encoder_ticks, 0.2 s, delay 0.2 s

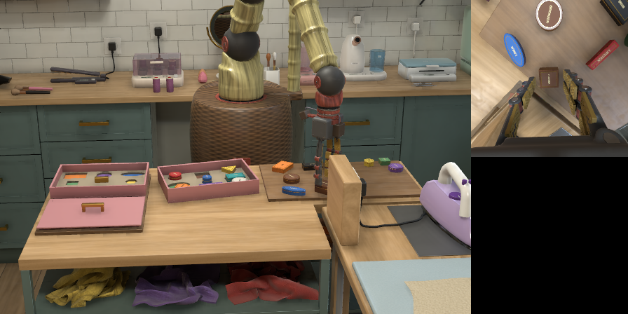R joints -24 25 30 85 0 40 -27, 582 241 61, -1 -1 -100, -78 63 0, 57. Torso joints 267. Camera 2557 -10 829, -94 0 -34, 0 100 -1
1779,2335,2394,3011,2044,2505,1741,57,267

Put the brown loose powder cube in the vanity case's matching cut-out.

1780,2348,2401,3006,2045,2486,1735,37,267
